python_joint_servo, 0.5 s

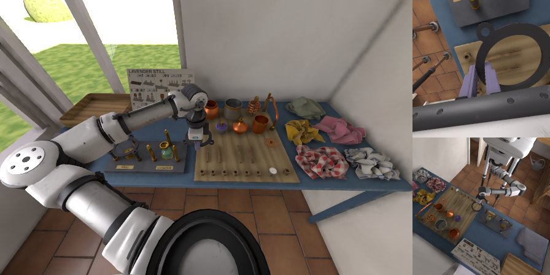R joints -71 99 80 126 -103 -93 34, 617 46 160, 0 0 -100, 100 0 0, 14. Torso joints 576. Base. Camera 249 2 607, 68 2 -74, 3 -100 0
arm.servo_j([-1.243, 1.728, 1.399, 2.198, -1.801, -1.614, 0.593])
arm.gripper.move(0.014)
torso.move(0.576)
base.move(0.000, 0.000, 0.000)

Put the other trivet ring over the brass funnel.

arm.servo_j([-1.487, 1.708, 1.338, 2.099, -1.806, -1.699, 0.922])
arm.gripper.move(0.000)
